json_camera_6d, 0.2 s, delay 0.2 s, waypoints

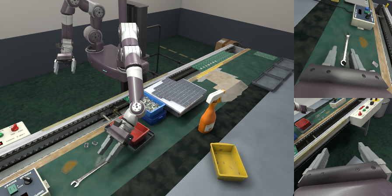R -510 -164 1222, 8 91 -41, -100 7 -5, 94. L -163 225 778, -57 80 -19, -75 -41 52, 40. Camera 1474, 4 -82 -58
{"right": {"position": [-0.510, -0.164, 1.222], "rotation": [0.014, -0.415, -0.910, -0.997, 0.067, -0.046], "gripper": 0.094}, "left": {"position": [-0.163, 0.225, 0.778], "rotation": [-0.346, -0.435, -0.831, -0.749, -0.406, 0.524], "gripper": 0.040}}

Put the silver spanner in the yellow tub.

{"right": {"position": [-0.511, -0.164, 1.222], "rotation": [0.014, -0.417, -0.909, -0.997, 0.067, -0.046], "gripper": 0.094}, "left": {"position": [-0.189, 0.248, 0.780], "rotation": [-0.350, -0.430, -0.832, -0.754, -0.398, 0.523], "gripper": 0.034}}
